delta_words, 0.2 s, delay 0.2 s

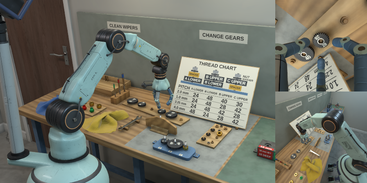R 74 794 1614, -1 100 -1, 42 1 91, 52, tips 0 -34 147, 29 17 147, -30 17 147. Base. Camera 863, -3 40 91, 100 7 0

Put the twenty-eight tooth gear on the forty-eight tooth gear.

R right 1 down 28 open 1t500499500i500500500m500500500 B500500500
